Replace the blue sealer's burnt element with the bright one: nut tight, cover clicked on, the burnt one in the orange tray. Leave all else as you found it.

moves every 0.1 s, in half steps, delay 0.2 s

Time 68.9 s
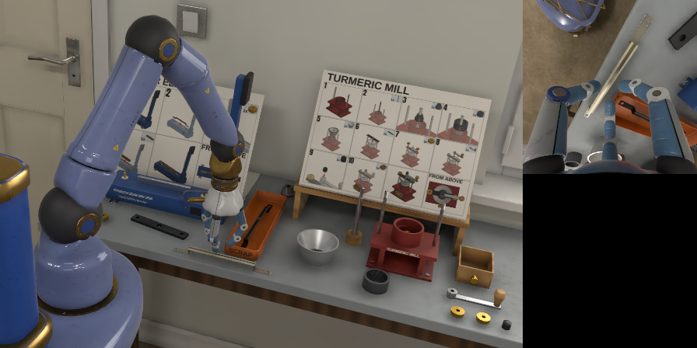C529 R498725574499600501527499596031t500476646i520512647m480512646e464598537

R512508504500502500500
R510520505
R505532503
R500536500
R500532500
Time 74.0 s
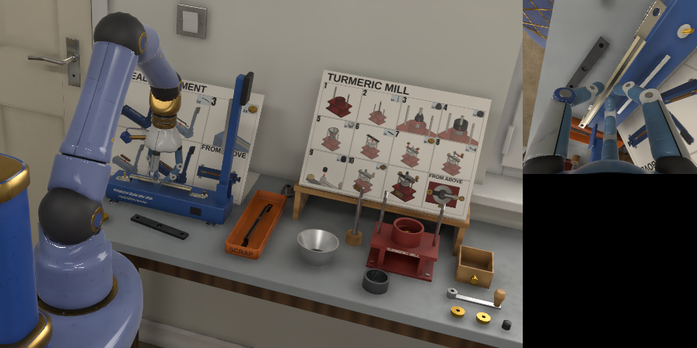C529 R454711623496600497527504596014t500482647i512507646m490507646e446605557

R522512552
R527518531
R522514514
hold
hold
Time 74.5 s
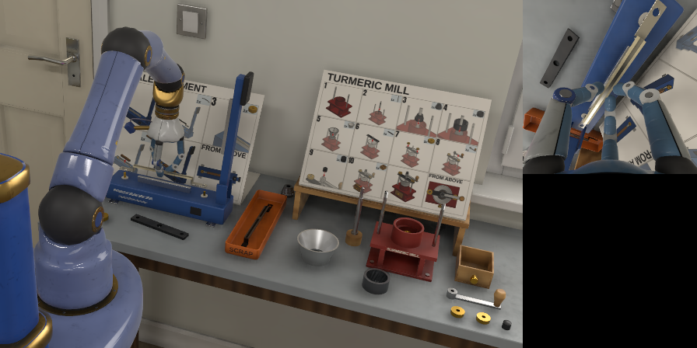C529 R457714635496600497527504596014t500482647i512507646m490507646e448614566

hold
R501502496
R499504492
R500504494
R499506498
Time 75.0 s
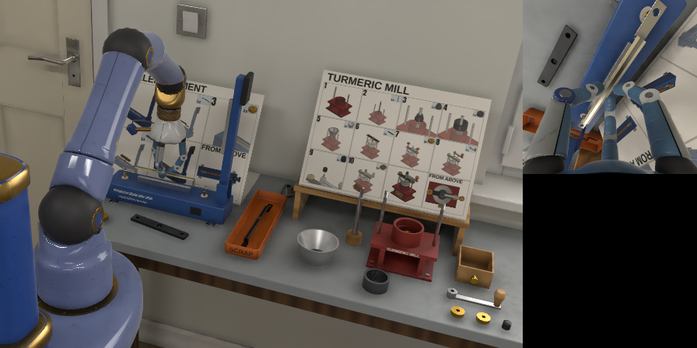C529 R457715635496600497527504596014t500482647i512507646m490507646e448613566

R500508500
R500510500
R500512500
R500514500
R500512500
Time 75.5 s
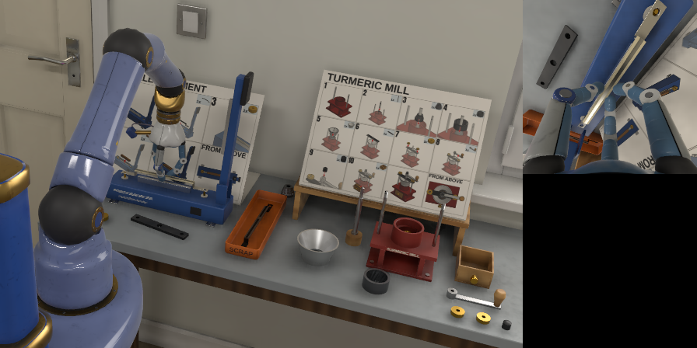C529 R457717635496600497527504596014t500482647i512507646m490507646e448614567

R500510500
R500508500
R500506500
hold
hold
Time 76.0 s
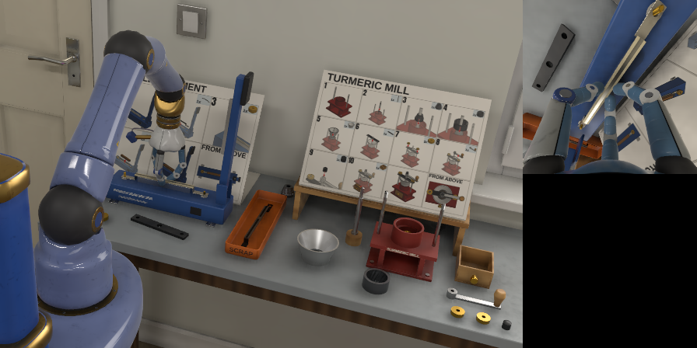C529 R457720635496600497527504596014t500482647i512507646m490507646e448615568

hold
Rt500502500i500499500m500499500
R502498499t500501500i499500500m501500500
Rt500499500i501501500m499500500
Rt500498500i502501500m498501500
Rt500497500i503501500m497501500
Rt500497500i503501500m497502500
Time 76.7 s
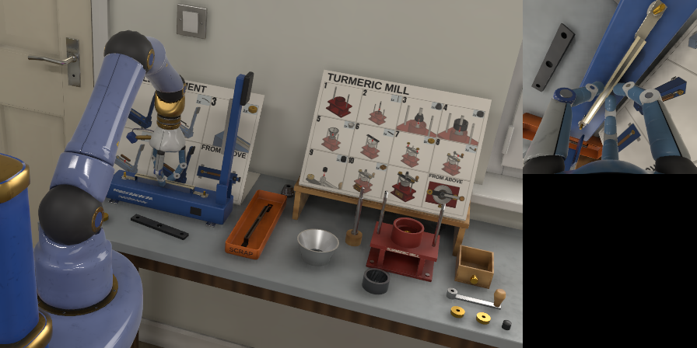C529 R457720635496600497527504596016t500481647i513508646m489507646e448615567

Rt500496499i506503500m492504500
Rt500499499
Rt500502499i502501500m497501500
R500490500t500497500i505503500m495502500
R499474498t500495500i505503500m494503500
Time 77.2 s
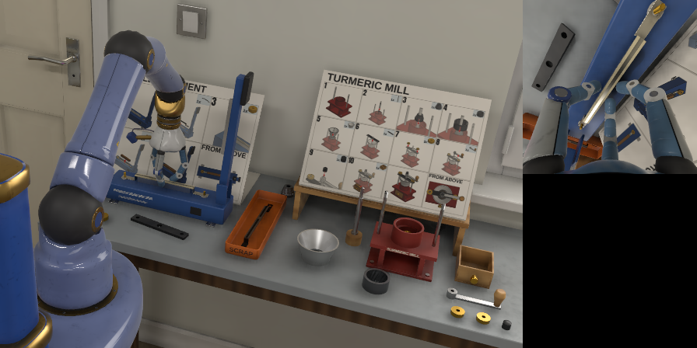C529 R457720635496600497527504596028t500477646i519511646m482511646e448615567

R492462494502494499500
R480460486503482501500
R467468477501458502500
R460480469501436502500i501501500
R458494468503422501500
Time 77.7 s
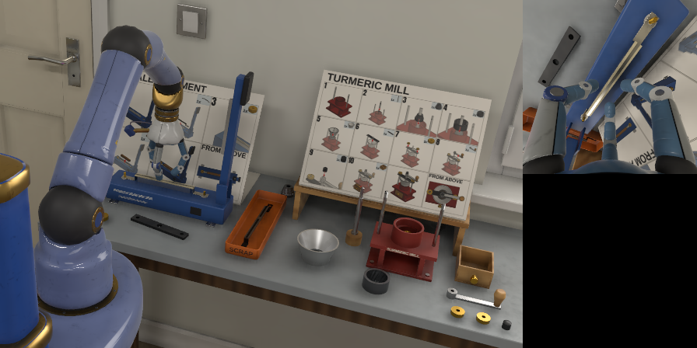C529 R455712633496600498518502598039t500473646i523513646m476514646e447609562

R460500469503414501500
R466502474503410501500
R468506475503412501500
R471506476503412501500
R471508476503412501500
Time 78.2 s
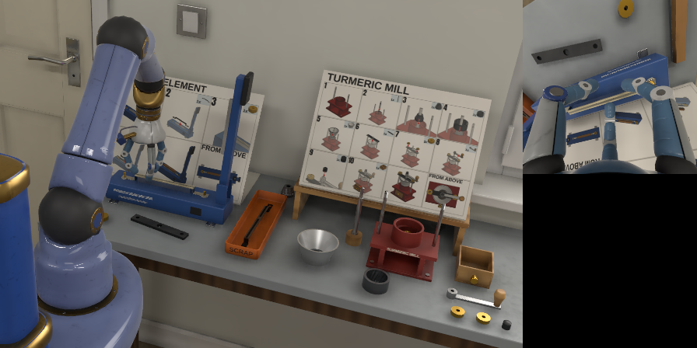C529 R445711625497600499447499585040t500472646i524514646m476514646e448604557

R473508477503412501500
R473510477502412499500
R473510477502412499500
R473512475502410499500
R473514477502410499500
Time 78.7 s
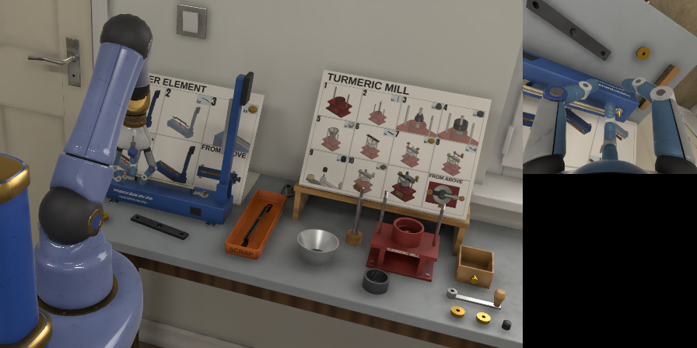C529 R437714619498600500402498521040t500472646i524514646m476514646e450603554

R473516477502412499500
R471518476502414499500
R470520474502412499500
R468526473502414499500
R465534472500422500500
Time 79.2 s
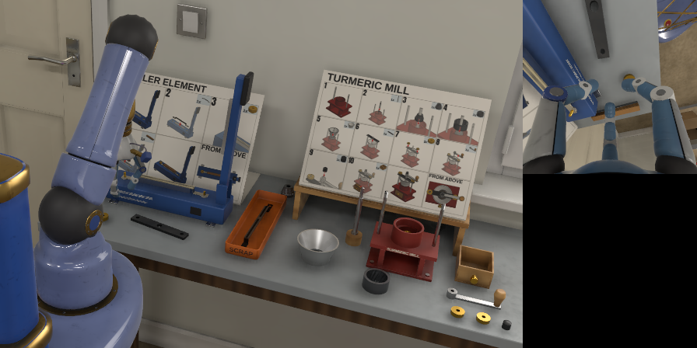C529 R430718613499600501417500444040t500472646i524514646m476514646e453603553

R469538477500440500500
R478538484502464499500
R489530491500484500500
R497512497500494500500
hold
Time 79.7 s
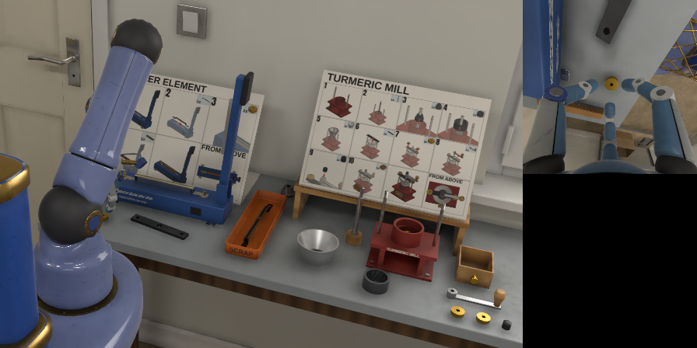C529 R423727607499600502458501409040t500472646i524514646m476514646e454607557

hold
R499502498
R501512497500502500500
R501522497
R501528497
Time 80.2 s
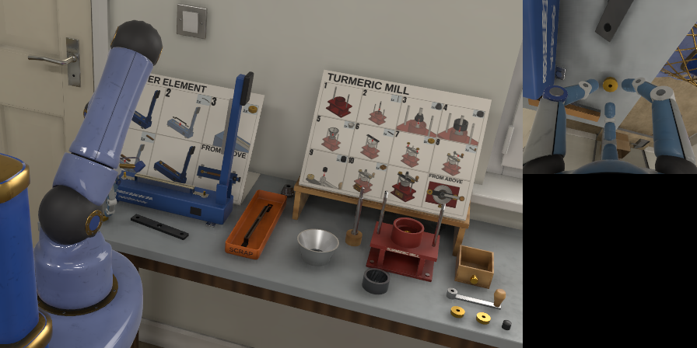C529 R423728607499600502459501409040t500472646i524514646m476514646e454607558

R500526500
R500516500
R500506500
hold
hold
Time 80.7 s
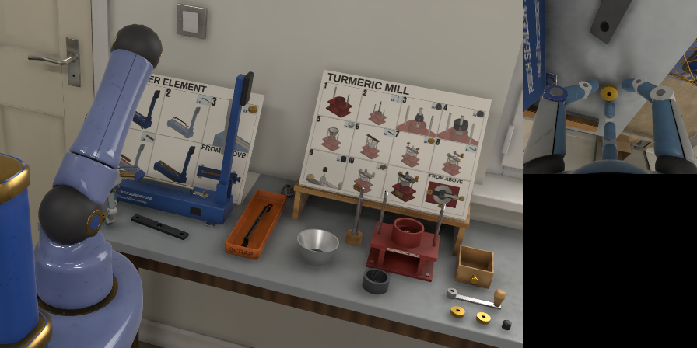C529 R423734607499600501458501409040t500472646i524514646m476514646e453610561

Rt500502500i498499500m502499500
Rt500504500i496498500m504498500
hold
Rt500504500i496498500m504498500
Rt500504500i496498500m504497500
Rt500504500i496498500m504497500
Rt500504500i496497500m504497500
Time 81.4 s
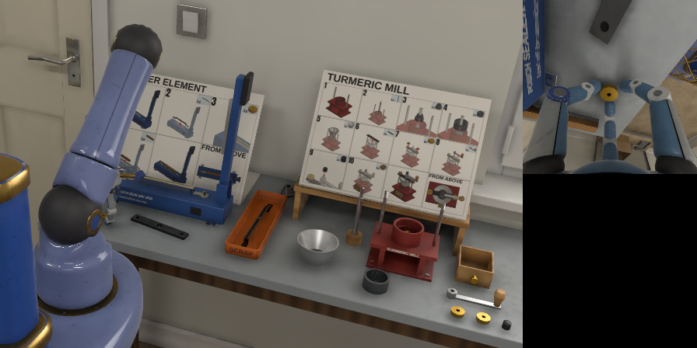C529 R423734606499600502458501409030t500477646i520512646m480512646e453610561

Rt500504500i496497500m504497500
Rt500499500i496497500m501500500
Rt500503499i496498498m505497498
Rt500508496i490494494m511494494
Rt500510496i490494494m512493494
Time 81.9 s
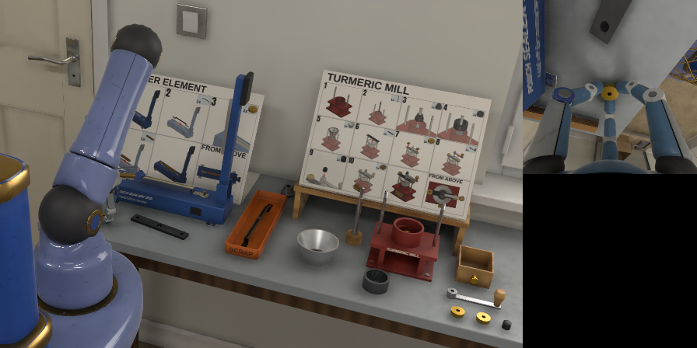C529 R423734606499600502458501409024t500480647i516510647m483510647e453610561

R500496500
R500484500
R501466504m510493495
R505448521500496500500
R510436543498490501500
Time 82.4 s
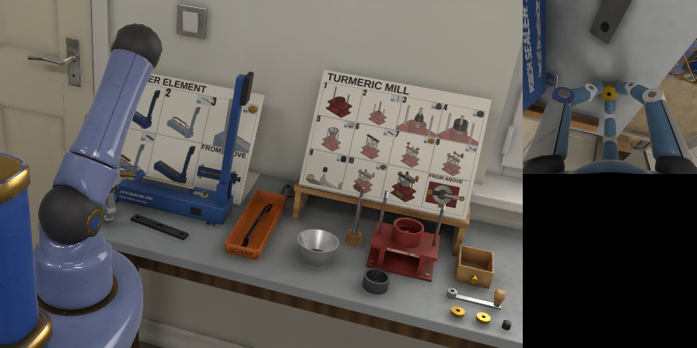C529 R423731607499600502459501409021t500481646i515509646m485509646e454608559

R514434565498484501500
R517438581500478500500t500511495i490493494m511492493
R520444590500476500500t500512495i489492494m513491493
R521452592500476500500t500513494i487491493m514490492
R519466587500480500500
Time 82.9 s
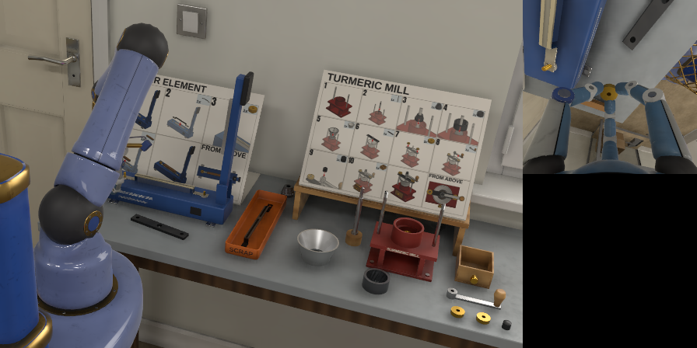C529 R426715621499600501471501404020t500481646i515509646m485509646e458610560

R515482575502486499500
R511504551501492497500
R506520530
R502518512502498499500
hold
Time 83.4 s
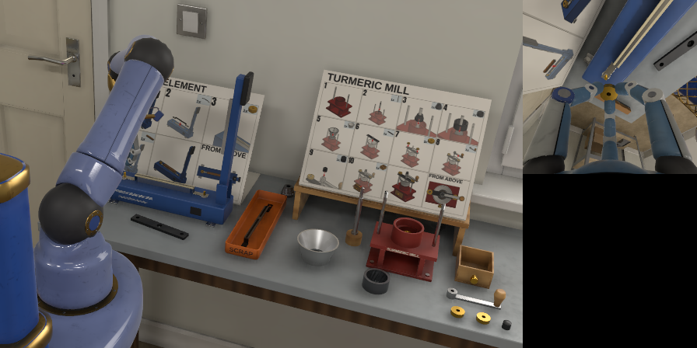C529 R430711639499600500484500401020t500481646i514509646m485509646e458620568

hold
hold
hold
R499502496
R498506494i488490493m513490492
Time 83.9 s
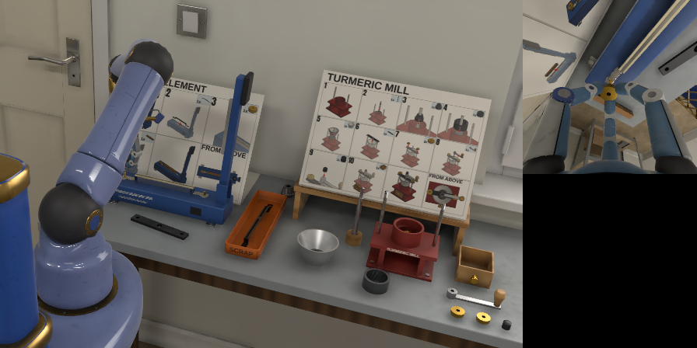C529 R430712640499600501484501401020t500481646i514509646m485509646e458620569

R498508494
R499510498
R500510500
R500512500
R499510498
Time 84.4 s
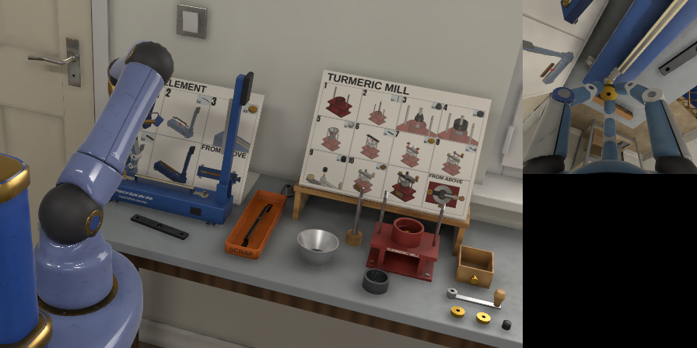C529 R430714640499600501484501401020t500481646i515508646m485508646e458621569

R499510498
R500510500
R500510500
R500512500
R500500500
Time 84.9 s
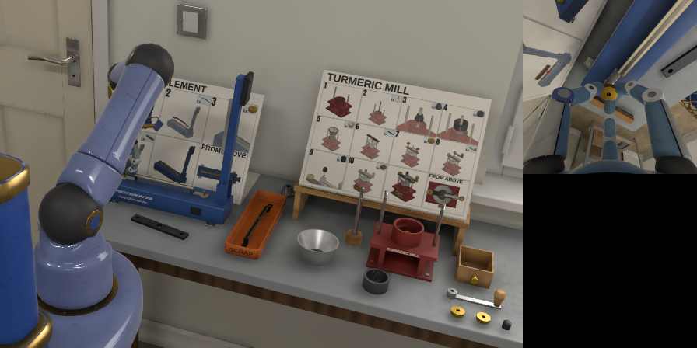C529 R430717639499600501484501401020t500481646i515508646m485508646e458621570

hold
Ri488490493m512490493
hold
hold
hold
R500490500
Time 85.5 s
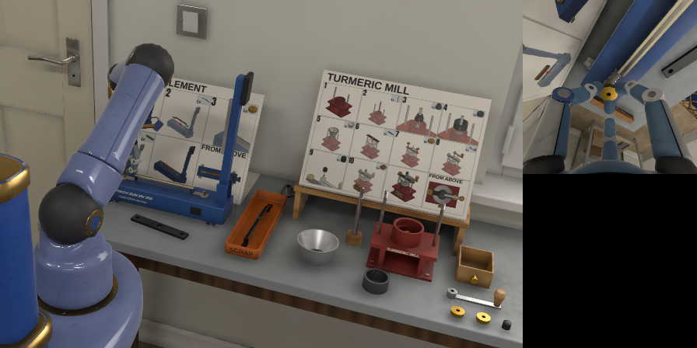C529 R430717640499600501484501401020t500480646i515508646m485508645e458621570

R500480500
R500474500
R500476500t500514493i489490493m511489493
R500486500
R500494500
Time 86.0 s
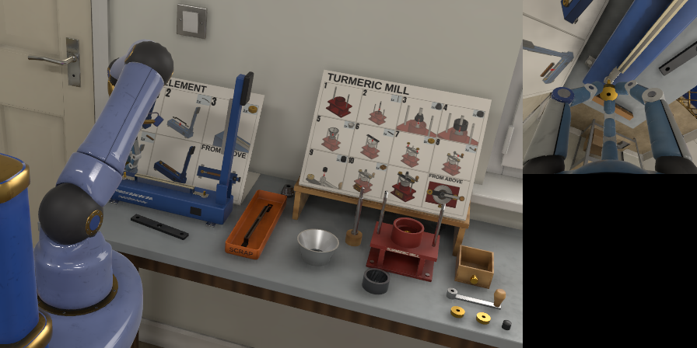C529 R430713640499600502484501401020t500480646i515508646m485508645e458620568

hold
hold
R500500500
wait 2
R502500499
hold
Rt500515493m511490494
hold
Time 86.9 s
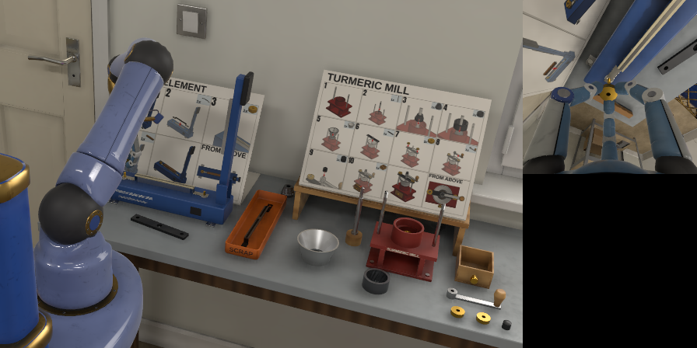C529 R430712640499600501484501401020t500480646i515508646m484507645e458620568

hold
R499502498500502500500
R497504499
R497506499
R500508500
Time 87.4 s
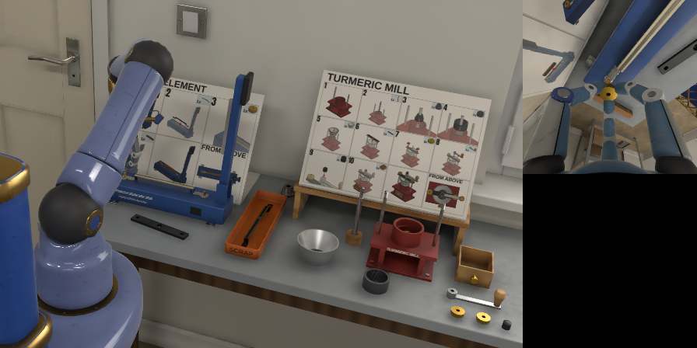C529 R430713639499600501483501401020t500480646i515508646m484507646e458620568

R500510500
R500512500
R500512500
R500510500
R500510500i490490494
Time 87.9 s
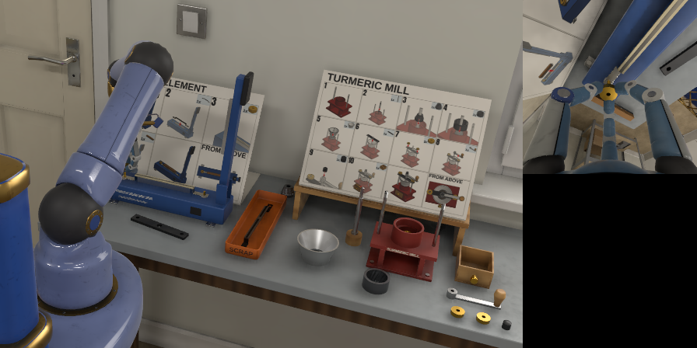C529 R430715640499600501483501401020t500480646i515508646m484507646e458621569

R499510498
R500510500
R500510500
R500512500
R499512498
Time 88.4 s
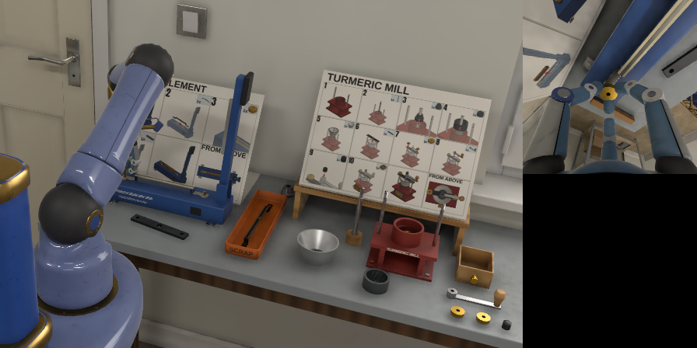C529 R430718640499600501483501401020t500480646i515508646m484507646e458622570

R499512498
R499512498
R500498500t500516492m510491494
hold
hold
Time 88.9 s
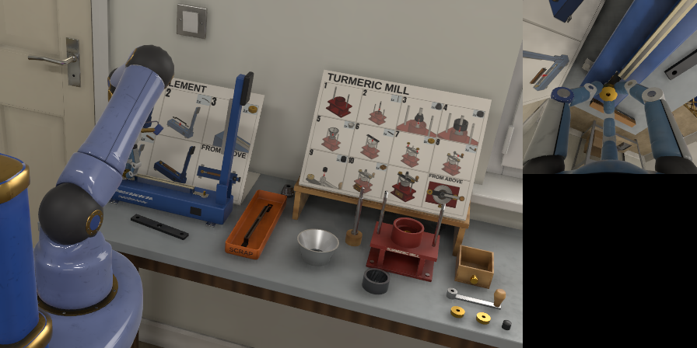C529 R430719640499600502483501401020t500480646i515507646m485507646e458622570

hold
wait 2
R499500498500508500500
R499500498500530500500
R499500498500558500500
R499500498501586502500m509490495
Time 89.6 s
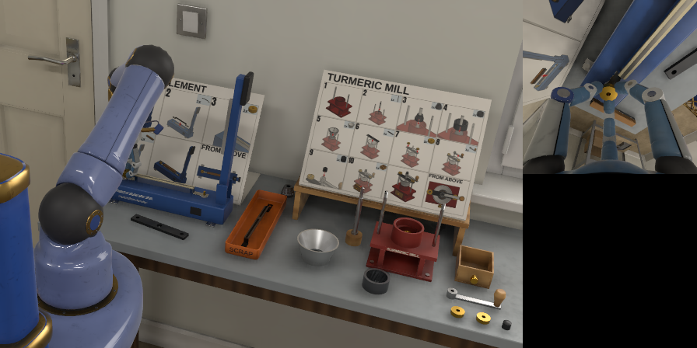C529 R430720640499600501479501402020t500480646i516507646m485507646e457622570

R499500498501606502500
R501500497498614501500
R501500497498618501500
R501500497500616500500i491491495m511491494
R501500497500618500500
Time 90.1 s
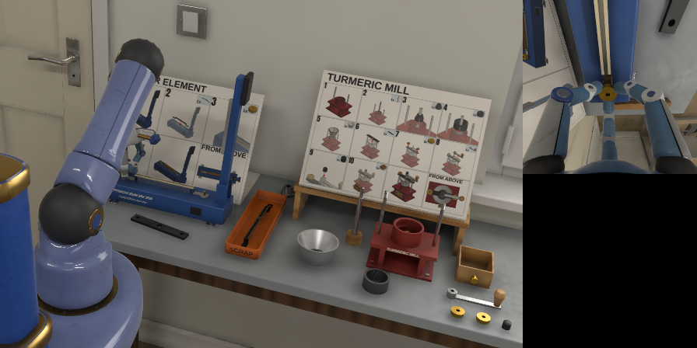C529 R429720640499600501413499450020t500480646i514507646m484507646e451619570

R501500497498618501500
R503500497498618501500
R503500495498616501500
R503498495500616500500t500516492i492490494m512490493
R503500495500616500500
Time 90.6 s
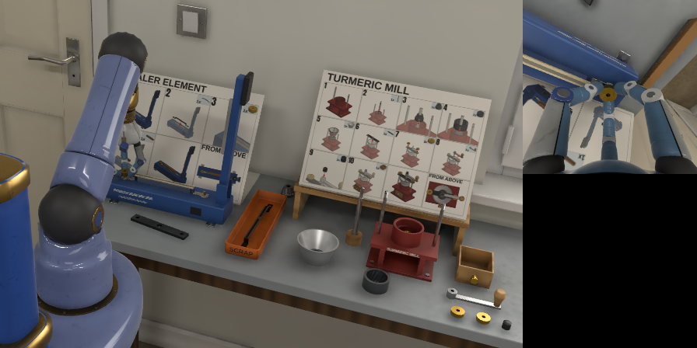C529 R429720640499600501414498551020t500481646i514508646m483508647e442616570

R501500496498616501500
R500500494499616503500
R500500494498618501500
R500500494498616501500
R498500494498616501500
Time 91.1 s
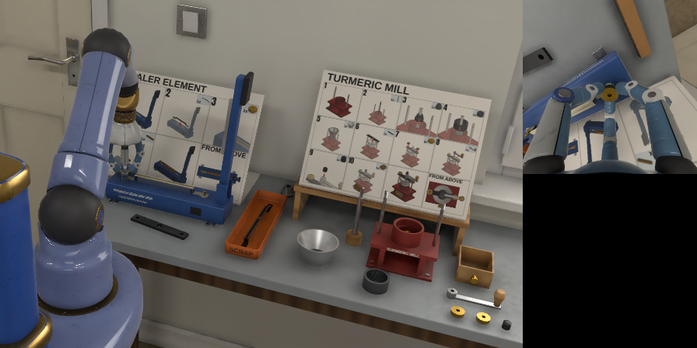C529 R430720640498600502500498600020t500483645i515510646m484510647e434615569

R498500494499616503500
R498500494499618503500
R499502496498616501500i489489493m509485493
R499502496498616501500
R497502497501616502500t500513494i487491493m507484494
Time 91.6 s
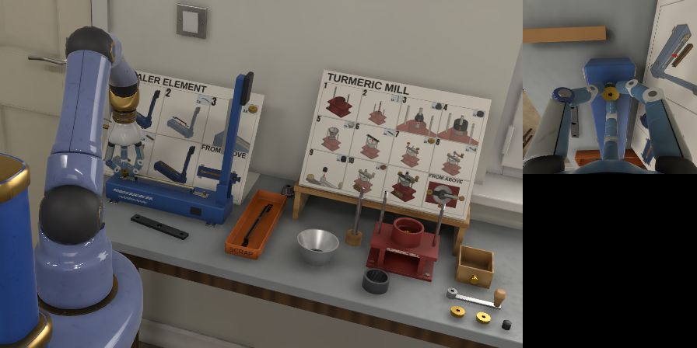C529 R430720640499600501586501551020t500483645i517509647m487512646e426616569

R497500497501616502500
R497500497500616500500
R499500498498610501500t500514493i484491492m510492494
R501500497501598502500t500513493i483490491m510497495
R501500497500574500500
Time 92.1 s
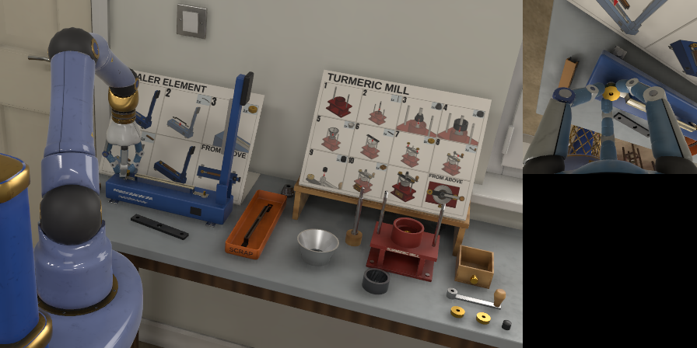C529 R429720640499600501588502452020t500483645i519508647m484502645e418617569

R501500497500540500500
Rt500513494i483491492m510498496
hold
Ri483491491m511499495
Rt500508496i489495495m507500497
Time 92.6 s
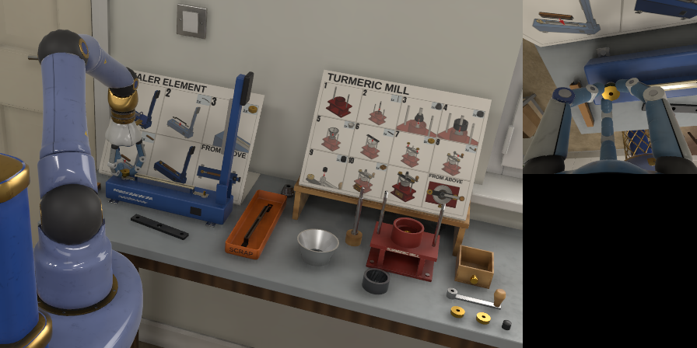C529 R429720640499600502560502420020t500483645i519507646m485503645e415618569

R501498497498498501500t500501499i498499499m501500499
R501496497498486501500t500499500i501500500m499500500
R501492497500462500500t500499500i501501500m499500500
R501488497500434500500t500499500i501501500m498501500
R502486499499404498500t500499500i501501500
R503490501499384498500t500499499
R503494501502378499500
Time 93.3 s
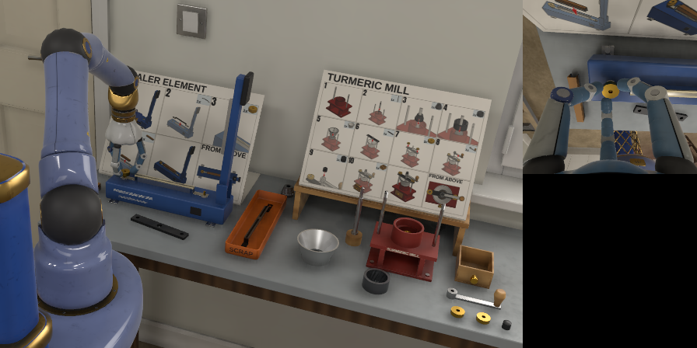C529 R430719639499600501583502444025t500480646i521509647m483504645e419616569

R500496500500378500500t500499501i499501500m498504501
R500498500500376500500t500499501m498506501
R500500500500376500500t500499501i499502500
R502500499500376500500t500499500m499504500
R500498500500376500500m500502500
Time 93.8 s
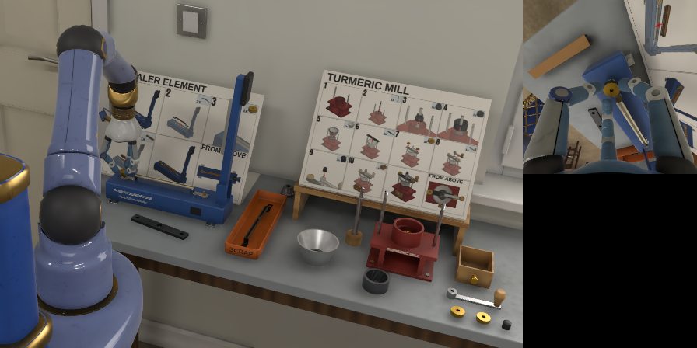C529 R430717640499600501587500550028t500478646i521510647m481508646e428614568

R500498500500374500500
R500500500499376498500
R500500500499378498500
R500500500500378500500
R502500499500376500500
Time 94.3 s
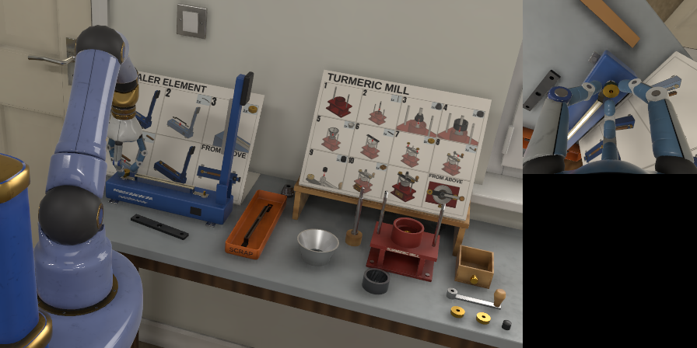C529 R430717640499600501493499600030t500477646i520511647m480511646e436614568

R502500499500376500500
R500500500500376500500
R500498500500376500500
R500500500499376498500
R500500500499376498500
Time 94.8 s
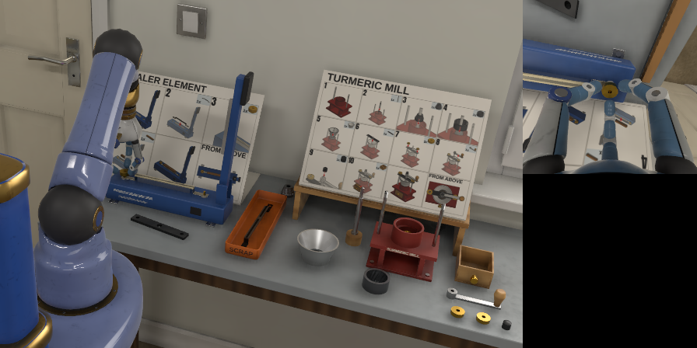C529 R430717640499600501407498537030t500477646i520511647m480511646e445616569

R500500500500376500500
R500500500500376500500
R500504500500376500500
R500508500502384499500
R500514500502398499500
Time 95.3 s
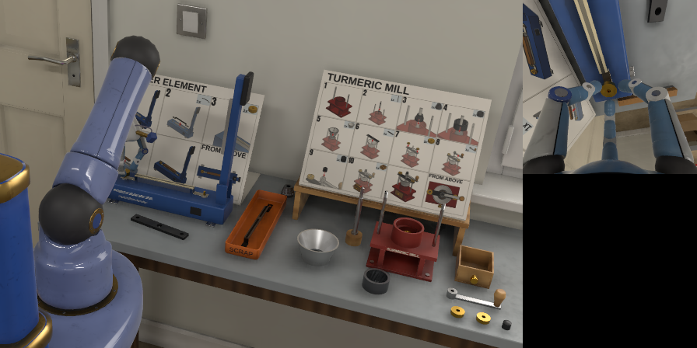C529 R430717640499600501426500433030t500477646i520511647m480511646e453619570

R500512500500424500500
R500508500500460500500
hold
hold
hold
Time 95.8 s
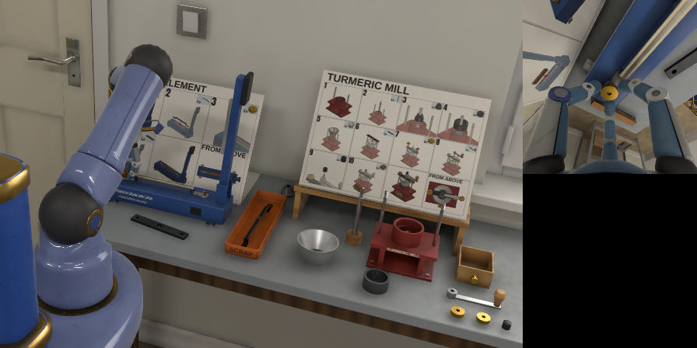C529 R430719640499600501484501401030t500477646i520511647m480511646e458622570

R503498501t500504500i495498499m503498500
R503498501500502500500i495497499m504498500
Rt500504500i495497499
R502500499500502500500t500499500i496498500m500501500
R502500499500502500500t500503499i498499499m503498499
